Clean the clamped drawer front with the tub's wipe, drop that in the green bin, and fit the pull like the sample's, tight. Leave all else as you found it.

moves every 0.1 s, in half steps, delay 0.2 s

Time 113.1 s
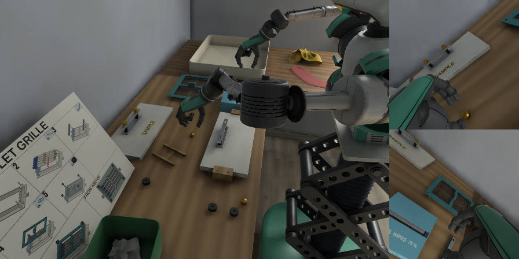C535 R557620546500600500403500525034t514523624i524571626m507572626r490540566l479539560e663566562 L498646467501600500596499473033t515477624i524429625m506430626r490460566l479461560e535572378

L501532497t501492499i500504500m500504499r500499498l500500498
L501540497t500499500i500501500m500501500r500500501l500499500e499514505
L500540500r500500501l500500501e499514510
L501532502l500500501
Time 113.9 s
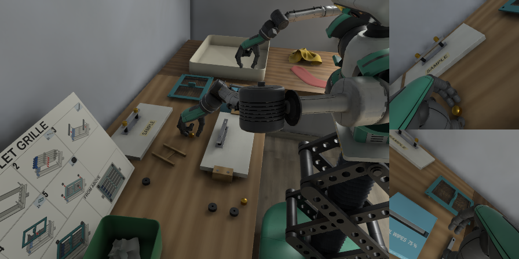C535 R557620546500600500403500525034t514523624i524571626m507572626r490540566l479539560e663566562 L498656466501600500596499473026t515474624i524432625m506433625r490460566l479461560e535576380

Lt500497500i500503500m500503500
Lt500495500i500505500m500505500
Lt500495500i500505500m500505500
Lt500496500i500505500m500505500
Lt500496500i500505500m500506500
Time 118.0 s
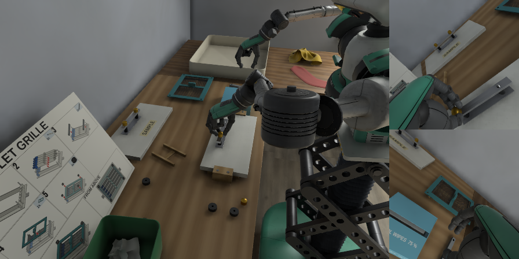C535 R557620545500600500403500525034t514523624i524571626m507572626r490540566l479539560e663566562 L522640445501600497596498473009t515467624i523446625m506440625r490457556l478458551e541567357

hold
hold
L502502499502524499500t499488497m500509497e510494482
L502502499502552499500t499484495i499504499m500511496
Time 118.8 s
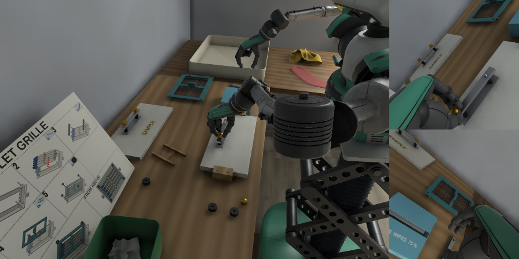C535 R557620545500600500403500525034t514523624i524571626m507572626r490540566l479539560e663566562 L523641445501600497578497437007t515465624i523447625m506441625r490457556l478458551e545567350

L502500499501572497500
L501500497501570497500
L502500499503572498500i499501499m499512495e495530503
L500498500502572499500e492556502
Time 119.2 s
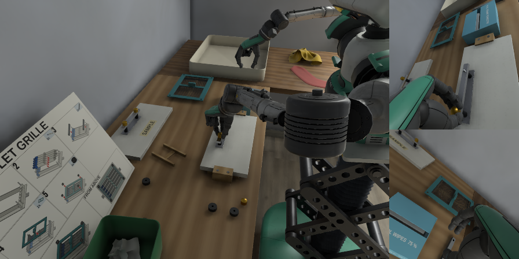C535 R557620545500600500403500525034t514523624i524571626m507572626r490540566l479539560e664566562 L523641445501600496531496405006t516465624i524448625m506441625r490457556l478458551e548563346

L500498500501582497500e487570513
L499498498501598497500
L499498498502608496500
L500498500501612497500
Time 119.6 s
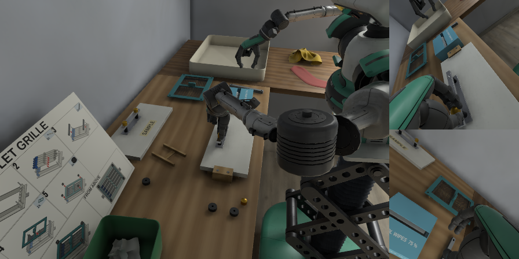C535 R557620545500600500403500525034t514523624i524571626m507572626r490540566l479539560e663566562 L523641444500600497476497403006t516466624i523447624m505442625r490457556l478458551e547573347

L500496500501612497500t497484494i499503499e461512594
L498496501499612498500
L498498501499612498500e471492604
L499498503499612498500t495484494i500503499
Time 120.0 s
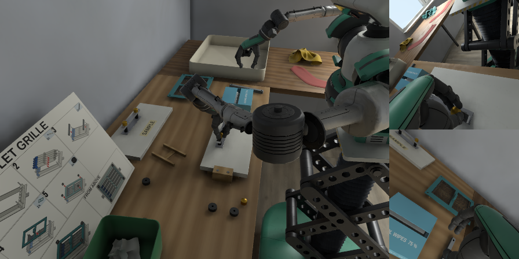C535 R557620545500600500403500525034t514523624i524571626m507572626r490540566l479539560e663566562 L522641444501600498414500449006t517466624i523447625m505442625r490457556l478458551e539579362

L499496503497612499500e486486593
L499498503497610499500e492482584
L500498504497610499500e498466574
L500496504497612499500t495485495m500510495e501454564
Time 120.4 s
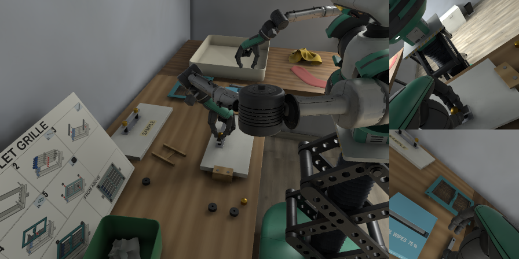C535 R557620545500600500403500525034t514523624i524571626m507572626r490540566l479539560e663566562 L522641443501600499404501527006t517466624i524447625m505442625r490457556l478458551e535578381

L500496504497600499500t497493498i500501500m500505498e505454546
L502498503497580499500t500501500i499500500m500501500
L504498502498552501500i500499500m500499500
L503498501t499502500i500499500m500499500
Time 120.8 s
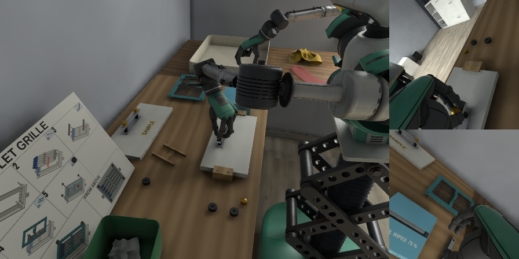C535 R557620545500600500403500525034t514523624i524571626m507572626r490540566l479539560e663566562 L521641444501600498447502584007t517466624i524447625m505441625r490457556l478458551e535570393

L501498502498506501500t499502500i500498500m500498500
Lt499503499i500497499m500497499
Lt498508500i500487500m500491500r500502503l500500502
Li500484499m501491500r500502506l500500503
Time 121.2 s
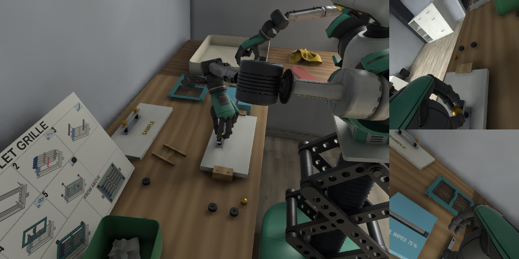C535 R557620545500600500403500525034t514523624i524571626m507572626r490540566l479539560e663566562 L521641444501600498461503592013t517469624i524443625m505439625r490457556l478458551e535568395

Li499488500r500501504l500501503
Li499496500r500500502l501502506
L499500498503500501500i500501501r500500502l501503504
L499500498504500500500l501501503
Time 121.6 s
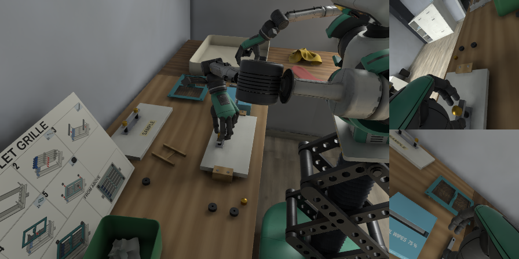C535 R557620545500600500403500525034t514523624i524571626m507572626r490540566l479539560e663566562 L521641444501600497461503592032t516476624i524428625m506430625r490459561l478459555e535568395

L501498497504500500500r500500502l500500502
Lr500500502
Lr500500502
Lr500500502
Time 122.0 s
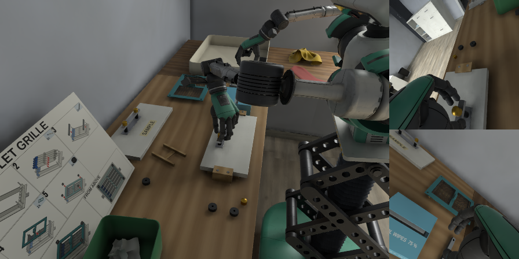C535 R557620545500600500403500525034t514523624i524571626m507572626r490540566l479539560e663566562 L521641444501600500461500592032t516477625i524430626m506430625r490459563l478461559e535568394

L500500500
L500500500500488500500e501496502
L500500500500464500500
L500498500500438500500
L500500500500414500500e497518476
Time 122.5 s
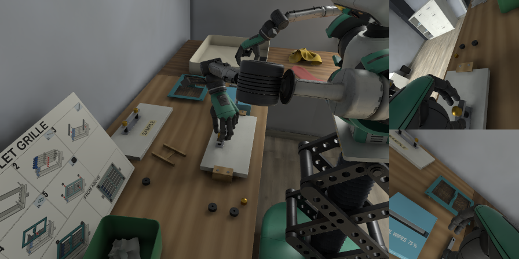C535 R557620545500600500403500525034t514523624i524571626m507572626r490540566l479539560e663566562 L521641444501600500455500589032t516477625i524430626m506430625r490459565l478461560e535568394

L500498500500400500500
L500498500500394500500e498512450
L500498500502394499500
L500498500502394499500e506502424
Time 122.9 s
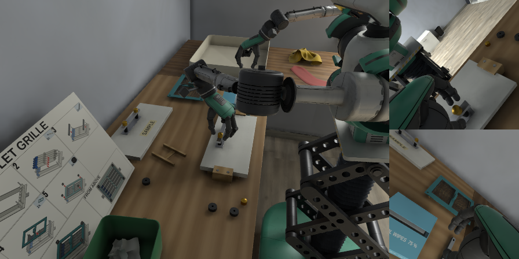C535 R557620546500600500403500525034t514523624i524571626m507572626r490540566l479539560e663566562 L521641444500600500411501545032t516477625i524430626m506430625r490459565l478461560e535571389

L502498499502394499500
L502498499500394500500e519494407
L502498499500392500500
L500498500502392499500e534486405
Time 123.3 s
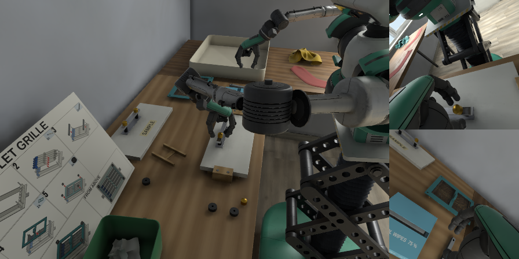C535 R557620546500600500403500525034t514523624i524571626m507572626r490540566l479539560e663566562 L521641444501600500405500470032t516477625i524430626m506430625r490459565l478461560e536572374

L502498499502394499500
L503498501500394500500e539472425
L503500501501402502500
L501500502501416502500e528452465
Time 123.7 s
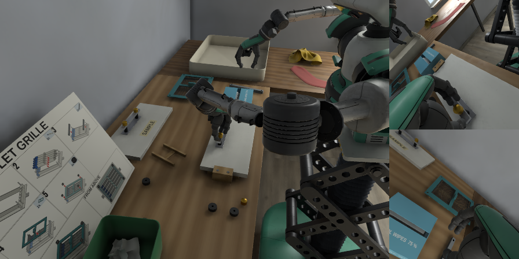C535 R557620545500600500403500525034t514523624i524571626m507572626r490540566l479539560e664566562 L521641444502600499454500411032t516477625i524430626m506430625r490459565l478461560e542570356

L501500502500428500500
L500498500500432500500
L503500498500436500500e511464498
Re500504500 L503498501500440500500e507502491
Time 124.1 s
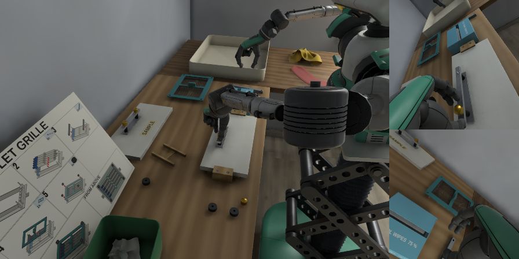C535 R557620545500600500403500525034t514523624i524571626m507572626r490540566l479539560e663565562 L521641444501600500512499401032t516477625i524430626m506430625r490459565l478461560e548560348

Re500500500 L501500502500440500500e501538486
L498498501498426501500e494560490
L499500498498408501500
L497498499501398502500
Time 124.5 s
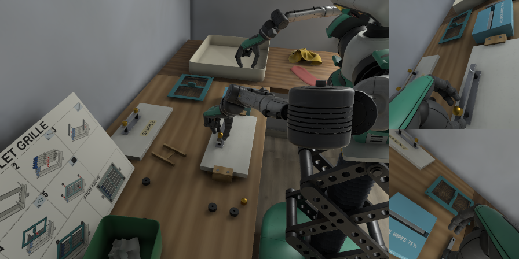C535 R557620545500600500403500525034t514523624i524571626m507572626r490540566l479539560e664566562 L522641445502600500553499415032t516477625i524430626m506430625r490459565l478461560e549560346

L497496502501394502500t499498500i500502500
L499498503498392501500t499495500i500506500m500504500
L501500502498392501500t500495500e457510599
L500500500497394499500t500495500i500506500m500504500
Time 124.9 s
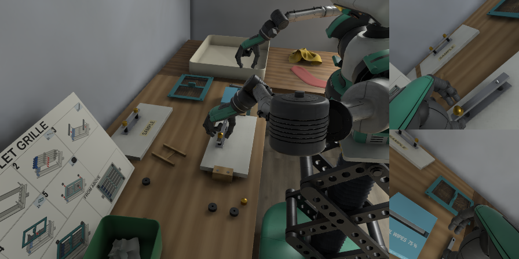C535 R557620545500600500403500525034t514523624i524571626m507572626r490540566l479539560e663566562 L521640445501600501596499473030t515476625i524431626m506430625r490459566l478461560e544567352

L500500500497394499500t500495500i500506500m500504500e473518598
L503500501497406499500t500496500i500506500m500504500e481512584
L503500501497426499500t500500499i500506500m500504501e490488569
L502498499497454499500t500501500i500506500m501504501e496478544
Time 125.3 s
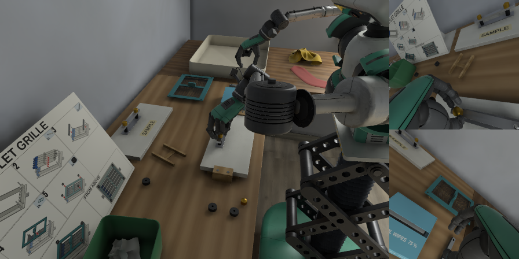C535 R557620545500600500403500525034t514523624i524571626m507572626r490540566l479539560e663566562 L521640445501600501588499547018t515470625i524439626m506436625r490459566l478461560e536571372

Li499507500m501505500
L502500499499496498500i499502499m500506499
Lm500504499
Lt501493498i499506498m499503498l501500499
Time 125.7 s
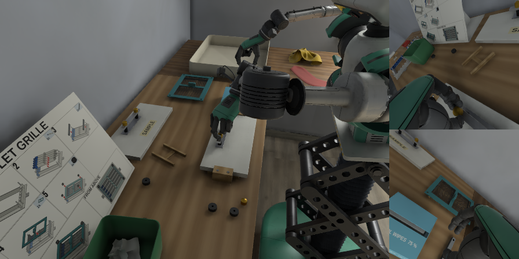C535 R557620546500600500403500525034t514523624i524571626m507572626r490540566l479539560e663566562 L521640445500600500572500570013t515471625i524444627m507441626r490459566l478461560e535568381

L503500501500518500500t502485496i498510497m499506497r500500497l501500497
L503500501500542500500t502480494i497513496m499509496
L502500499500568500500r500500497l501500497e509476453
L502500499500590500500i497513495m500510495r500500497l501500498
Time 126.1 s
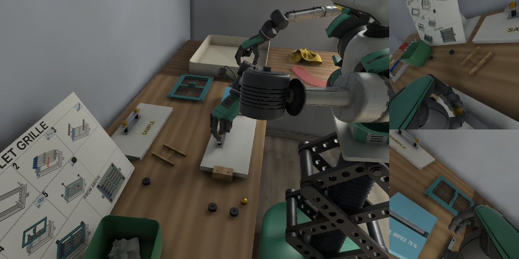C535 R557620546500600500403500525034t514523624i524571626m507572626r490540566l479539560e663566562 L521640445501600500577499564009t515468624i524445626m506442625r490459564l479461558e535568381

L502500499500604500500m500509496l500500498
L502500499500608500500i497512495r500500497l500500498e531486404
L501500497500608500500
L501500497500608500500t500482494r500499497l500499498e543494409
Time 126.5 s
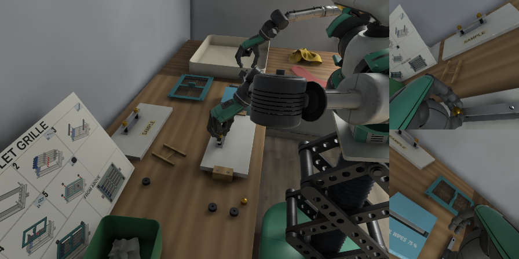C535 R557620546500600500403500525034t514523624i524571626m507572626r490540566l479539560e663566562 L522640445501600500600499504008t515468624i524447626m506443625r490460561l479461555e538564367

L501500497502606499500
L501500497502604499500e535484449
Re503500501 L501500497502592499500r500499498l500499498
Re500500500 L499500498503578501500e510472494
